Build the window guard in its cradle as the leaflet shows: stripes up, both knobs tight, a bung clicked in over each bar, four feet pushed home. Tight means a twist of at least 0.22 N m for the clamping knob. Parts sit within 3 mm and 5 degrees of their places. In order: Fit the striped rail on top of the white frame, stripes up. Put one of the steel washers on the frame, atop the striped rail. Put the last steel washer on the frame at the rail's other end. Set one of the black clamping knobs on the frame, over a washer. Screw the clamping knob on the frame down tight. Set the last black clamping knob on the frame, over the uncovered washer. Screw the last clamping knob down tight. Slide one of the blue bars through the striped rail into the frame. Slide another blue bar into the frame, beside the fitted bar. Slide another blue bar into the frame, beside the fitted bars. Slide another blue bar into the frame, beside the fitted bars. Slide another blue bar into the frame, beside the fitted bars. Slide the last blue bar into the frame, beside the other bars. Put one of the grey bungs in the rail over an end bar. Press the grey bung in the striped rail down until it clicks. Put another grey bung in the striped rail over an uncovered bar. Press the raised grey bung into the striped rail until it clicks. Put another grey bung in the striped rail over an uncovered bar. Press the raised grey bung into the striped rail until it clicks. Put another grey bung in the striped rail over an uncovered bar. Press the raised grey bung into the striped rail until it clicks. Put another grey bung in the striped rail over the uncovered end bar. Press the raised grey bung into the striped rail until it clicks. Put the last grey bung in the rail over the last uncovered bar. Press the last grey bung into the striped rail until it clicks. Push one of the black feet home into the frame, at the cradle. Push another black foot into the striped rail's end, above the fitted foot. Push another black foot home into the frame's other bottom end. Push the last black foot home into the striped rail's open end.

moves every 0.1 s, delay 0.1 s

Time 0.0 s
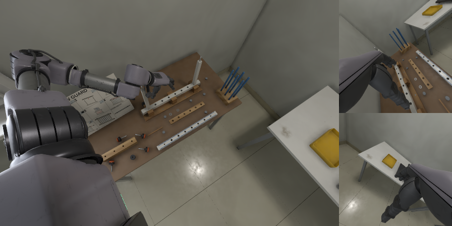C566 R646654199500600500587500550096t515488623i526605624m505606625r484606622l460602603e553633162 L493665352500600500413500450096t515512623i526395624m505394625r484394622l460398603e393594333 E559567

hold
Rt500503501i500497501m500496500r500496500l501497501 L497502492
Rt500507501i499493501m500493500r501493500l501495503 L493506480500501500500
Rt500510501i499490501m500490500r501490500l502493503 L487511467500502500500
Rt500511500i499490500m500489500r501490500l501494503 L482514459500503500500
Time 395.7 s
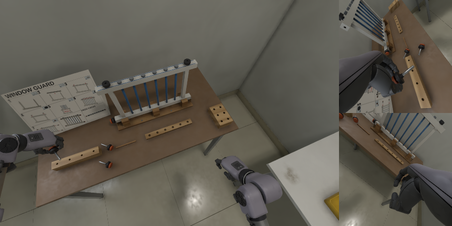C560 R562687272500600500457500590007t516531608i522562610m505544574r489540566l473538559e579649171 L373661299476597498428481433026t515475624i522432625m505437625r488457556l472460551e383628209 E494560

L510477529501481497500
L510479528501481497500
L511480528502481497500t502481495i499509498m500512495
L512480529502481497500t501482496i499508498m500511495
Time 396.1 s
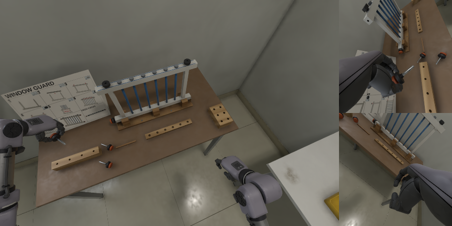C560 R562687272500600500457500590007t516531608i522562610m505544574r489540566l473538559e579649171 L378652310482598494448485416026t515475624i522432625m505437625r488457556l472460551e391631222 E494560

L512481528502482497500
L513482528502481498500
L514483527503481498500
L515484526503481498500t502480494m500511495
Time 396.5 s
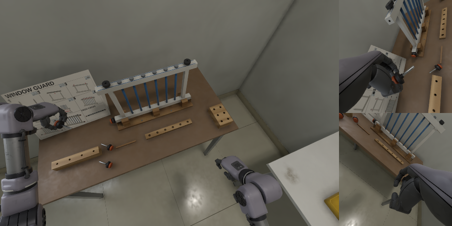C560 R562687272500600500457500590007t516531608i522562610m505544574r489540566l473538559e579649171 L383646320487599492469489406026t515476624i522432625m505437625r488457556l472460551e401632235 E494560

L515484526503482498500t502482495
L515485525503482499500t502479494i499509498m500512495
L516485524503481499500t502480495i499508498
L518486523503481499500t502477493i499509497m500513494
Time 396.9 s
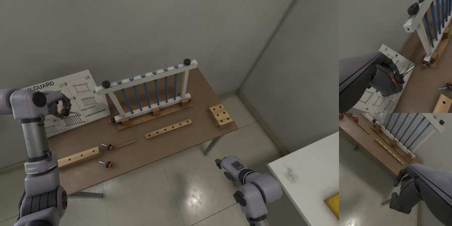C560 R562687273500600500457500590007t516531608i522562610m505544574r489540566l473538559e579649172 L389639331492599494495493400026t515475624i522432625m505437625r488457556l472460551e413631246 E494560

L520487523503481499500t503475492i499511497m500514494
L520489521503482499500t503473491m500515493
L521491519503483500500
L519493516503485500500
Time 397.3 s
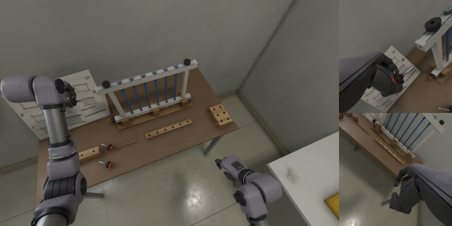C560 R562687272500600500457500590007t516531608i522562610m505544574r489540566l473538559e579649171 L397634339496600496521497402025t515475624i522432625m505437625r488457556l472460551e426629254 E494560

L516496511502488500500
L510498505501493500500
Lt502482495i499508498m500511495
hold
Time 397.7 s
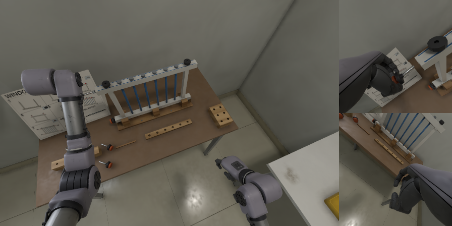C560 R562687272500600500457500590007t516531608i522562610m505544574r489540566l473538559e579649171 L403633343496600498535500407025t515475624i522432625m505437625r488457556l472460551e433628257 E494560

hold
Lt501482495i500507498
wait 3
L501500501501501499500
L501500501501503499500
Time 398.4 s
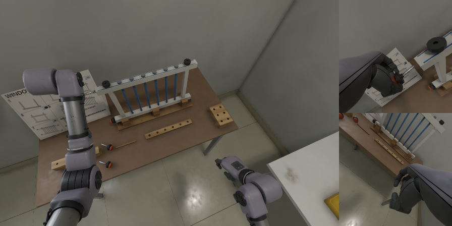C560 R562687272500600500457500590007t516531608i522562610m505544574r489540566l473538559e579649172 L403633343497600499535500406026t515475624i522432624m505437625r488457556l472460551e433628257 E494560

L501500501501504498500
L501500501501504498500
L502500501501503498500
L502500501501503497500
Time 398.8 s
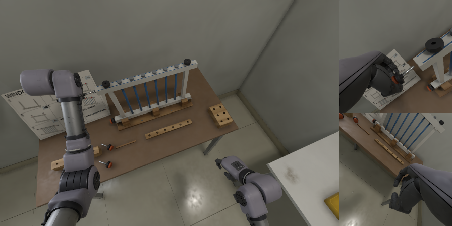C560 R562687272500600500457500590007t516531608i522562610m505544574r489540566l473538559e579649172 L404633344499600500530500405026t515475624i522432624m505437625r488457556l472460551e431628256 E494560

L502500501501504497500
L501500501501504498500
L502500501501503498500
L504500502500502498500
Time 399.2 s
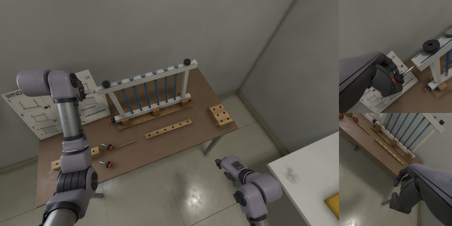C560 R562687272500600500457500590007t516531608i522562610m505544574r489540566l473538559e579649172 L405633344502600501526501403026t515475624i522432624m505437625r488457556l472460551e430628256 E494560

L506500502500501499500
L506499503500501500500
L504500501
hold
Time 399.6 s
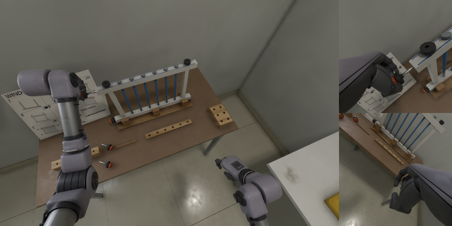C560 R562687272500600500457500590007t516531608i522562610m505544574r489540566l473538559e579649171 L407633345503600501524500403026t515475624i522432624m505437625r488457556l472460551e431628256 E494560

L500500500
hold
L501499501
L506500502
L512500505
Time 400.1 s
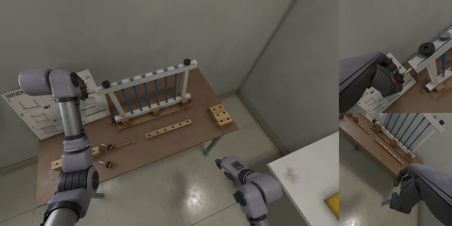C560 R562687272500600500457500590007t516531608i522562610m505544574r489540566l473538559e579649172 L407633345503600501524500403026t515475624i522432624m505437625r488457556l472460551e432628256 E494560

L516500506
L516500506
L513500505
L510500504
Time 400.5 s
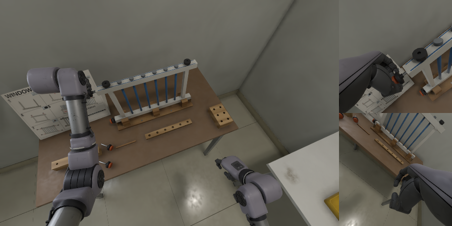C560 R562687272500600500457500590007t516531608i522562610m505544574r489540566l473538559e579649171 L413633347503600501524500403026t515475624i522432624m505437625r488457556l472460551e437627258 E494560

L507499503
L505500502
Lt502480495i500508499m500512495
L503500501t503478494i499509498m500513494
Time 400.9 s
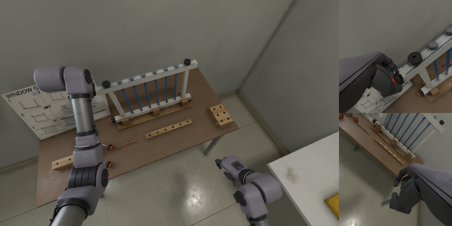C561 R562687272500600500457500590007t516531608i522562610m505544574r489540566l473538559e579649172 L415633348503600501524500403026t514476624i522432624m505437625r488457556l472460551e439627258 E494560

Lt503475492i499510497m500514493
Lt504473491i499511497m500515493
hold
hold
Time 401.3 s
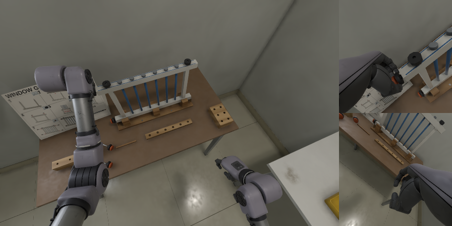C561 R562687272500600500457500590007t516531608i522562610m505544574r489540566l473538559e579649172 L416633348503600501524500403026t514475624i522433625m505437625r488457556l472460551e439627258 E494560

L502500501
L501500500t503480494i499508498m500511495
Lt501493499i500503500m500504499
L501500500t500501500i500499500m500499500
hold
Li500499500
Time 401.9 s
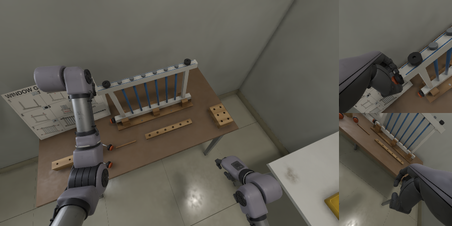C560 R562687272500600500457500590007t516531608i522562610m505544574r489540566l473538559e579649172 L416633348503600501524500403029t514478624i522431625m505436625r488457556l472460551e438627258 E494560

Lt500500499i500499500m500499500
Lt500502500i500497500m500497500
Lt501506500i501493500m500490500r500501503l500501502
Lt501507500i501493500m500489500r500502506l501502505
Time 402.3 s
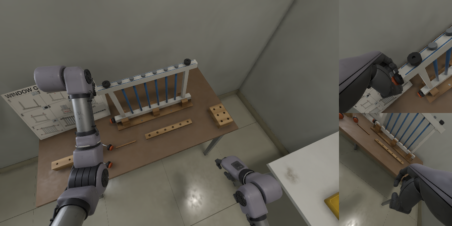C560 R562687272500600500457500590007t516531608i522562610m505544574r489540566l473538559e579649172 L416633348503600501524500403039t514481624i523426625m505429625r488458557l472461552e438627258 E494560

Lt501504500r500502508l501502506
Lt501500500i500499500l500501505
Lr500501504l500500504
L499498500
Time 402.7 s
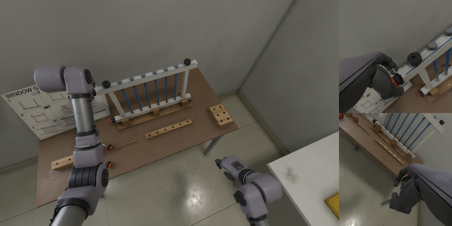C560 R562687272500600500457500590007t516531608i522562610m505544574r489540566l473538559e579649172 L416633348503600501524500403045t515483624i523423625m505424625r489460564l473462558e438627258 E494560

L499488500r500500502
L498477499
L497468494500501500500
L495468486500503500500
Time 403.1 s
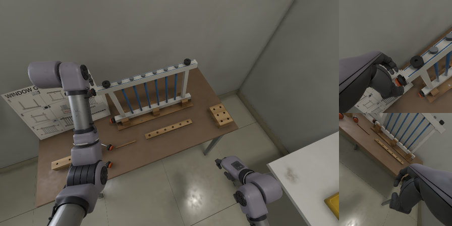C561 R562687273500600500457500590007t516531608i522562610m505544574r489540566l473538559e579649172 L415623347503600501523501403044t515483624i523424625m505424625r489460566l473462559e437624261 E494560

L494482470500504500500
L494499457500505500500
L495515449499506500500
L497523450499505500500
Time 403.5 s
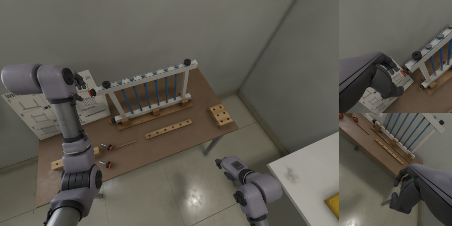C560 R562687272500600500457500590007t516531608i522562610m505544574r489540566l473538559e579649171 L412623330502600501516501401044t515483624i523424625m505424625r489460566l473462559e432631253 E494560

L500529452499505500500
L502533454499504500500
L504535456499504500500
L505536458499504500500
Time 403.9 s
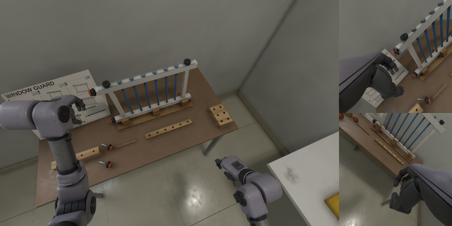C560 R562687272500600500457500590007t516531608i522562610m505544574r489540566l473538559e579649172 L413636311501600501510501401044t515483624i523424625m505424625r489460566l473462559e426644234 E494560

L506537459499504499500
L506537459499503499500
L506538459500503500500
L506538459500503500500
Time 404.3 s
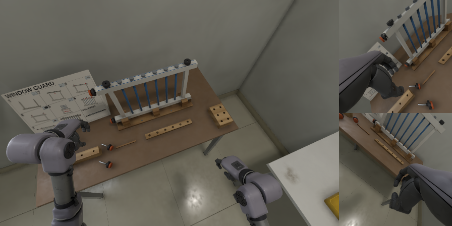C560 R562687272500600500457500590007t516531608i522562610m505544574r489540566l473538559e579649172 L415652294501600501506501400044t515483624i523424625m505424625r489460566l473462559e421652210 E494560

L505538459
L505537460500502499500
L504537459500502499500
L503535459500502500500
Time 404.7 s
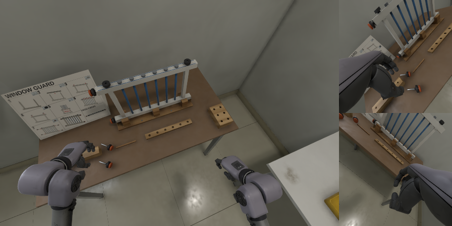C560 R562687272500600500457500590007t516531608i522562610m505544574r489540566l473538559e579649172 L416667278502600501503501400044t515483624i523424625m505424625r489460566l473462559e417652182 E494560

L502535458499502500500
L501534457500502500500
L501533457500502500500
L500531459500502500500
